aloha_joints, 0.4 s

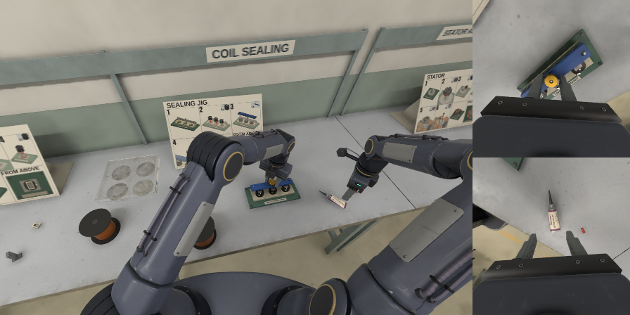R joints 29 29 4 95 -26 50 -62, 443 -414 107, 0 0 -100, 80 -60 0, 60. L joints -39 74 -7 57 -11 61 8, 514 -148 61, -1 0 -100, -56 -83 1, 33. Torso joints 530. Base. Head 0 49. Camera 51 -2 741, 66 0 -75, 0 -100 0
[-0.679, 1.300, -0.114, 0.996, -0.185, 1.070, 0.145, 0.30, 0.498, 0.507, 0.071, 1.659, -0.458, 0.877, -1.082, 0.55, 0.530, 0.000, 0.000, 0.000, 0.000, 0.852]

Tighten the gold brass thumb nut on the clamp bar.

[-0.679, 1.301, -0.114, 0.993, -0.185, 1.075, 0.145, 0.20, 0.498, 0.507, 0.071, 1.659, -0.458, 0.877, -1.082, 0.55, 0.530, 0.000, 0.000, 0.000, -0.003, 0.851]
